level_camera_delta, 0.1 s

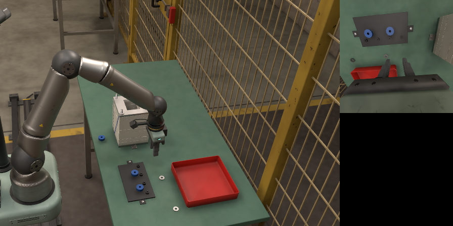R 48 1159 1252, 3 100 2, -30 -1 95, 34. Base. Camera 1281, 6 61 79, 100 -10 0

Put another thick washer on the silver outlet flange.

R528532474499500502500 B500500500
